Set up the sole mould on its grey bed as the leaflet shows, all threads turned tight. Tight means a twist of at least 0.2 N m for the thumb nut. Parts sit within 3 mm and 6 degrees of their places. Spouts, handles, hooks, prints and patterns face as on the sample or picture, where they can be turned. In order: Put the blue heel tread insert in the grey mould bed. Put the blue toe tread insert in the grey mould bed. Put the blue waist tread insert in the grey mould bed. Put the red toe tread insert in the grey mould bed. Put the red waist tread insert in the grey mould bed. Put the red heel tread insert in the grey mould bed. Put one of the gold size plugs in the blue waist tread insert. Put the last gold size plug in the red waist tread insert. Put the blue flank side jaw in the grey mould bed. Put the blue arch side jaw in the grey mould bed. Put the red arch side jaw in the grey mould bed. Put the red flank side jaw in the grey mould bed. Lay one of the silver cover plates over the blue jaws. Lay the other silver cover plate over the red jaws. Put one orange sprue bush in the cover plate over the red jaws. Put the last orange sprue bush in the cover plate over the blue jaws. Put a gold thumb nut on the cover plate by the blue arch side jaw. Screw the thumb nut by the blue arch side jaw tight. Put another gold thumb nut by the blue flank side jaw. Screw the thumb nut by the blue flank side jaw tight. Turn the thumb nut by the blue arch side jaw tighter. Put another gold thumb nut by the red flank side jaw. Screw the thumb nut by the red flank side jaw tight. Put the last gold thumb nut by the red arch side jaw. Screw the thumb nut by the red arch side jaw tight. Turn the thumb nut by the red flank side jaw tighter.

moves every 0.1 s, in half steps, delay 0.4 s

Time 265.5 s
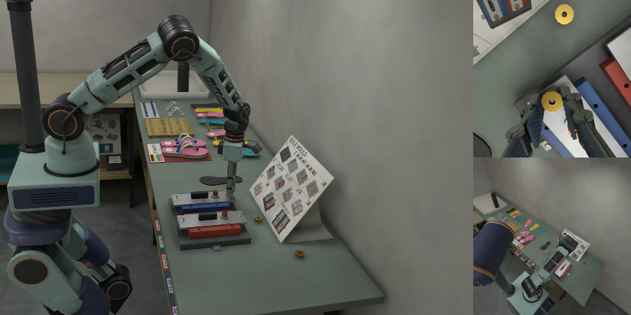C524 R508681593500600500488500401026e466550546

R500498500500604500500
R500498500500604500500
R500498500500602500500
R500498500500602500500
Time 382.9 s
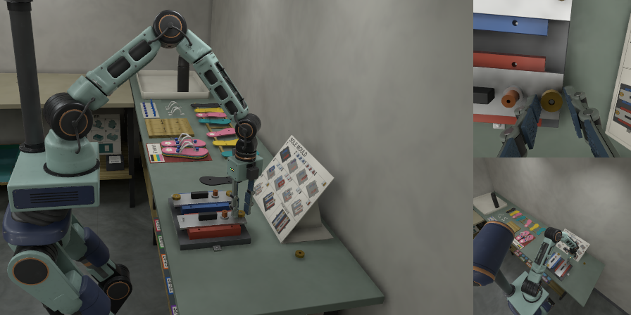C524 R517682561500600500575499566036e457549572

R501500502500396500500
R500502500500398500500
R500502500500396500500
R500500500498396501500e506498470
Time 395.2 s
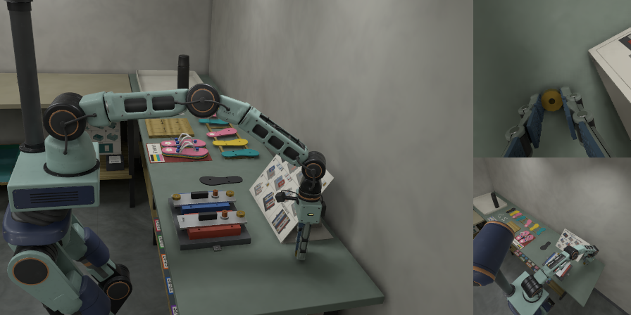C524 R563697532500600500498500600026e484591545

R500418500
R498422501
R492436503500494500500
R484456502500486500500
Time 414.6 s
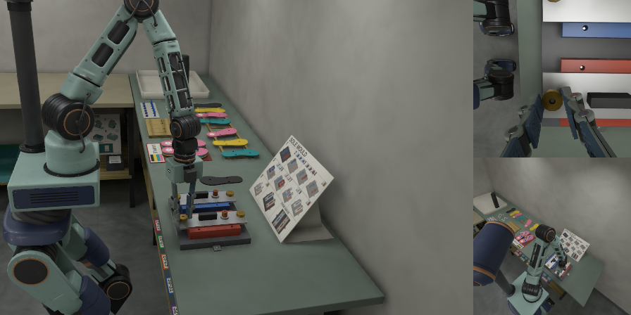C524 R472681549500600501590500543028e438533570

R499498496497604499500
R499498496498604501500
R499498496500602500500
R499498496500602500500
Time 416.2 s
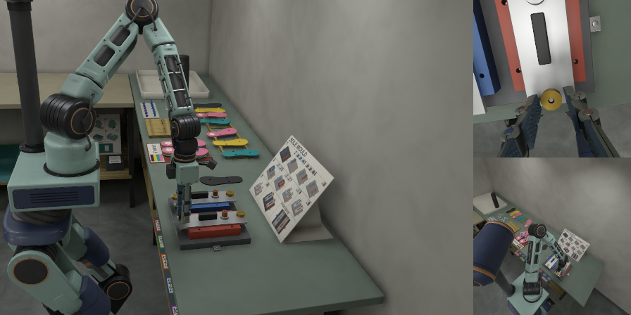C524 R472681548500600501547500412035e435543588

R501500502501396502500
R500500500501394502500
R499500498500396500500e507486466
R500500500500396500500
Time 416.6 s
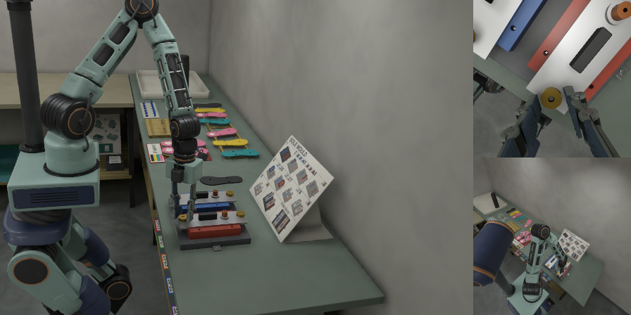C524 R472682548500600500596500470035e436538581

R500500500500398500500
R500500500500396500500
R500500500501396502500
R500500500499398503500
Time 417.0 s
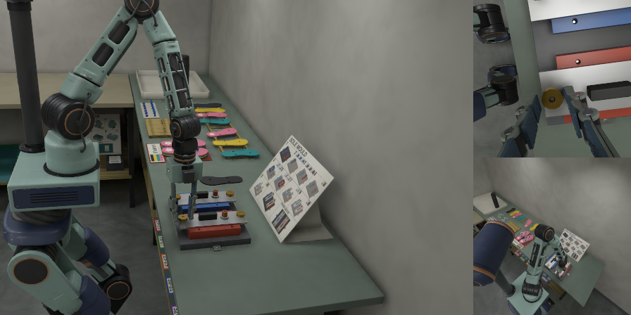C524 R472681548500600500588500547035e438534572

R500500500500396500500
R500500500500396500500
R500500500500396500500
R501500502500398500500e503496473
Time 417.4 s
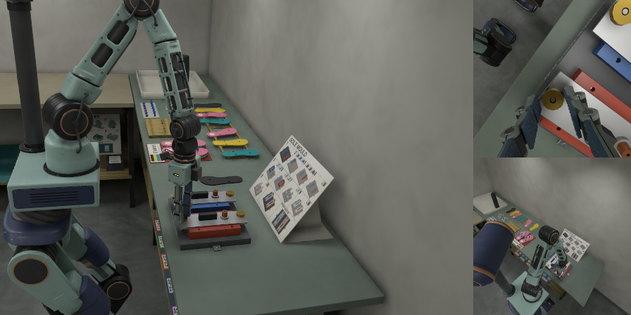C524 R472681548500600501529499596035e440531564

R500500500500396500500
R498500501500396500500
R500500500500398500500
R500500500500396500500
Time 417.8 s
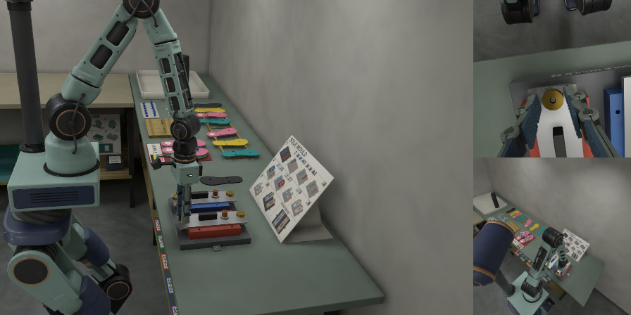C524 R472681548500600500453500588035e441530556

R500500500500404500500
R500500500500442500500
hold
hold
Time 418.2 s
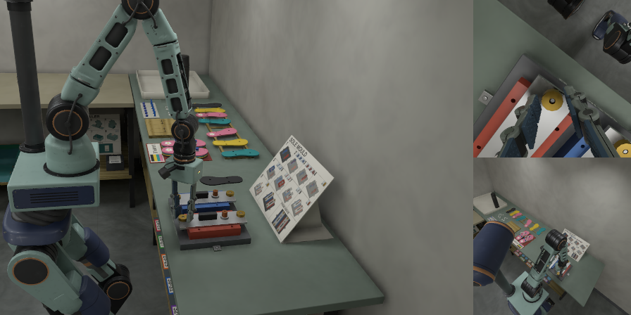C524 R472681548500600501404500528035e442529550

hold
R500500500500548500489
R500500500500594500500
R500500500500610500500e494504538
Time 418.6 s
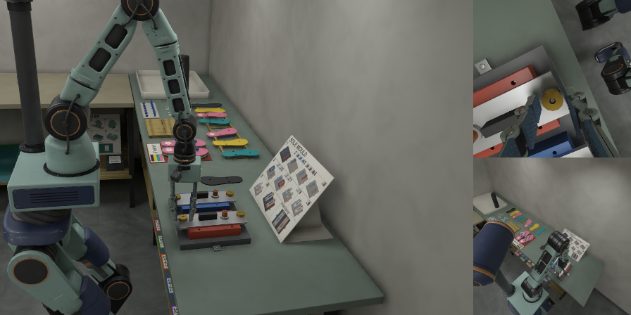C524 R472681548500600501400500492035e442529546

R500500500500612500493
R500500500500608500500
R502500499500610500500
R502500499500612500500
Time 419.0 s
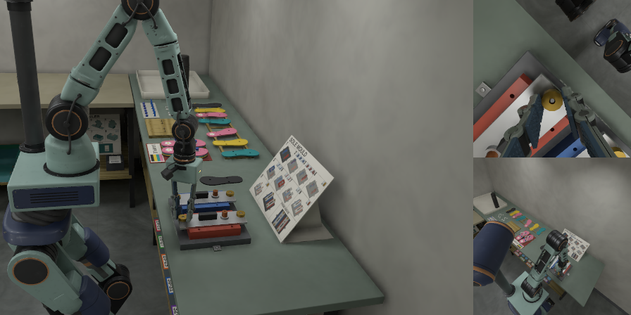C524 R472681548500600501407500537028e442529548

R501500497500612500500
R501500497500610500500
R501500497500606500500
R501500497499580498500e492508532
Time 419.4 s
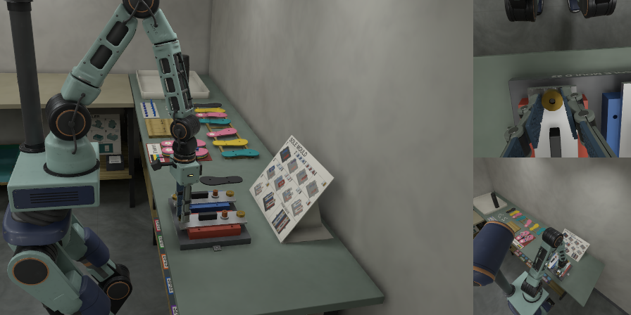C524 R472682548500600501465499594028e441530556

R501500497499552498500
R501500497500538500500
R501500497500536500500
R501500497499534498500
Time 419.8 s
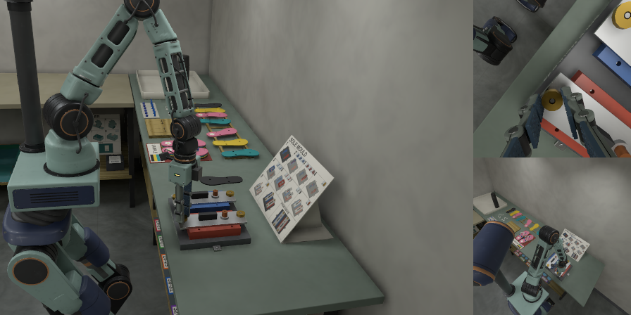C524 R472682549499600501542499591028e440532564

R501500497499540498500
R501500496500566500500
R501498496500590500500
R501498496497576499500
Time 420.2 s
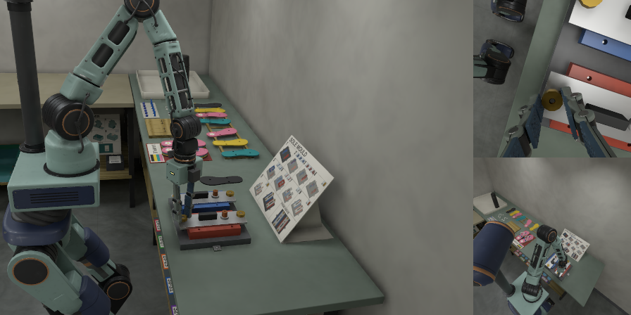C524 R472682549500600501568499574028e439533568

R501498496497552499500
R501498496498540501500
R501498496500538500500e497508520
R501498496500536500500
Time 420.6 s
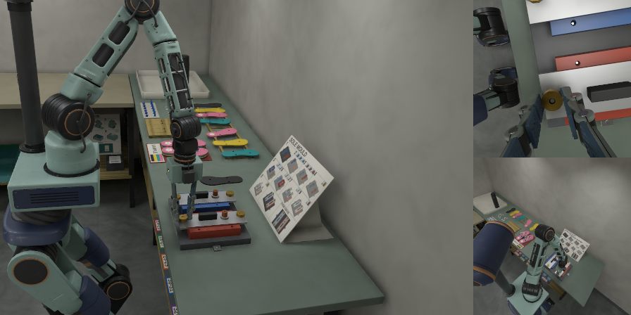C524 R472682549500600501595500530028e438534572

R501498496497540499500
R501498496497566499500
R499498496498594501500
R499498496500608500500
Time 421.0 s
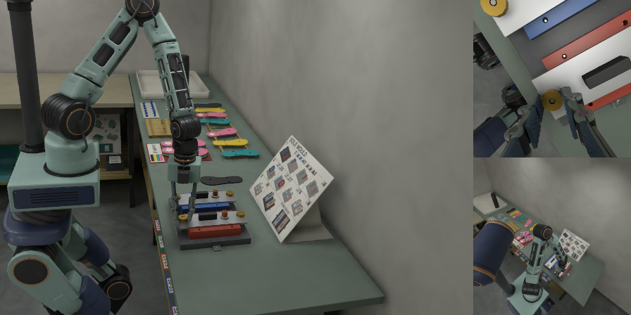C524 R472682549500600501600500499028e438536577

R499498496500594500510
R499498496498520501507
R499500498498444501500e500492489
R500502500498432501500
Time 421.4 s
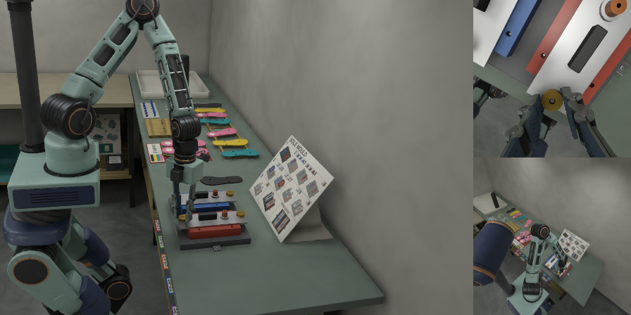C524 R472682549500600501584501445028e436539582

R499500498500450500500
R498500501500462500500
R498500501500464500500
R500500500500466500500
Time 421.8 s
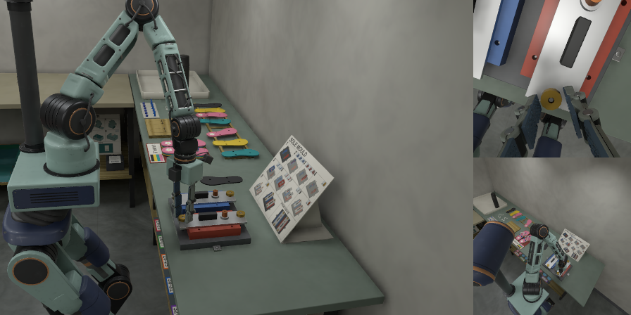C524 R472682548500600501582500443035e436540584

R500500500500462500500
R500500500500436500500e505492483
R500500500498412501500
R500500500499398503500
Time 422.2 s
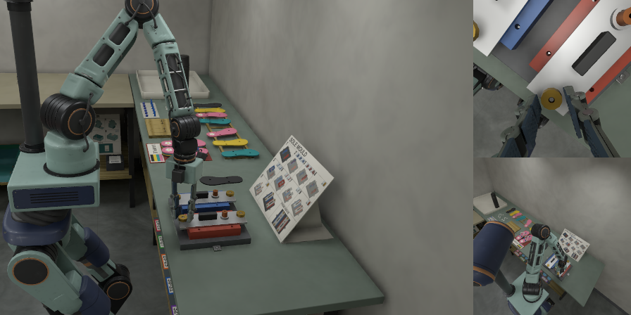C524 R472682548500600500595500470035e437538580

R500500500501398502500
R500500500500396500500
R500500500500398500500
R500500500500398500500
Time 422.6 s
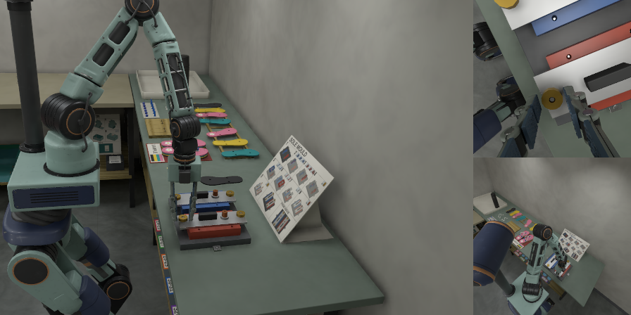C524 R472682548500600500597500523035e437536576

R500500500501396502500e505492466
R500500500501398502500
R500500500500398500500
R500500500500398500500
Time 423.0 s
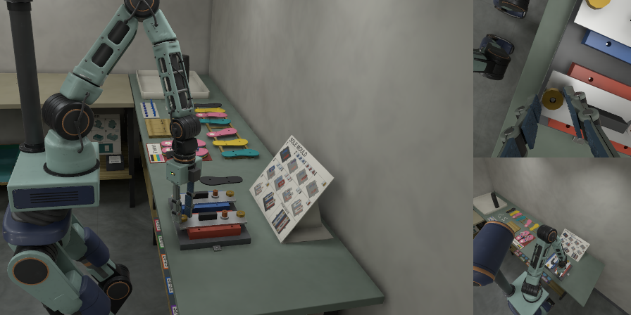C524 R472682548500600500552500585035e439533567

R500500500500396500500
R500500500500396500500
R500500500500396500500
R498500501500396500500e505498479
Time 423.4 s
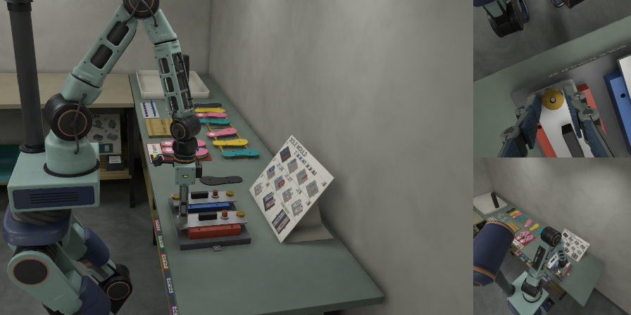C524 R472682548500600500477500597035e440531559

R500500500500396500500
R501502502500396500500
R500500500500396500500
R500500500500400500500
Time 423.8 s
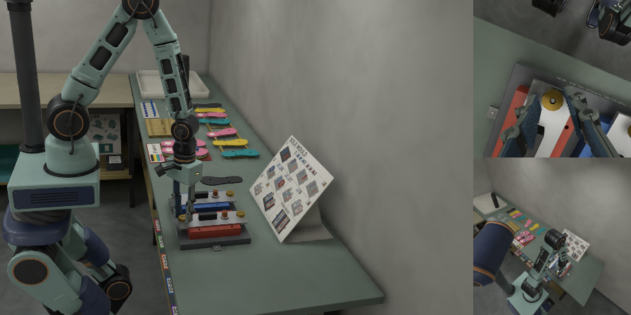C524 R472682548500600501415500552035e442529552

R500500500500398500500
R500500500500398500500
R500500500500412500489
R500500500500482500500
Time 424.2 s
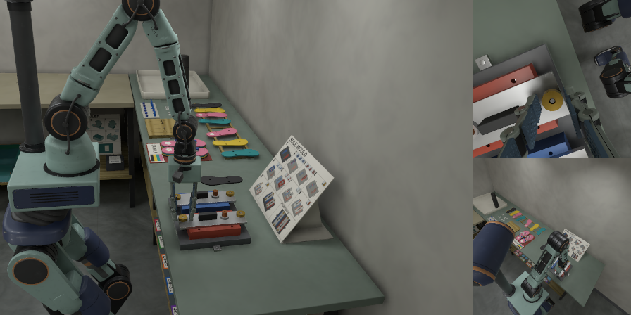C524 R472682548500600501403500476035e443529546

R500500500500562500500
R500500500500600500493
R500500500500602500500
R500500500500574500500
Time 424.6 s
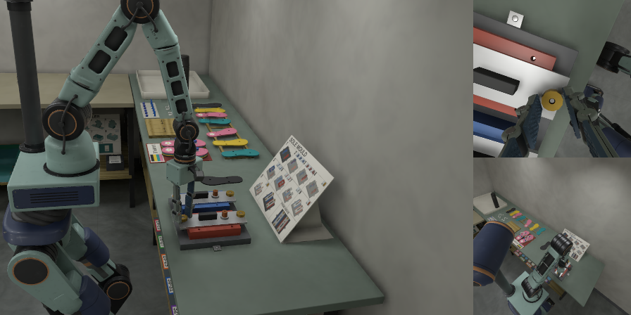C524 R472682548500600501438500422029e444529540

R500500500500548500500
R500500500500538500500
R500500500500534500500
R500500500500532500500e496502518
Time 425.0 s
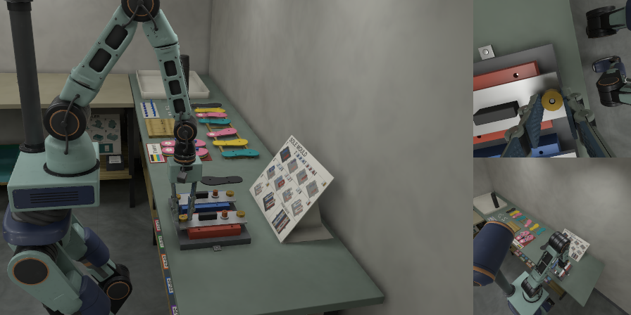C524 R472682548500600501403500478028e443529544

R500500500500538500500
R500500500500564500500
R500500500500590500500
R500500500500600500500
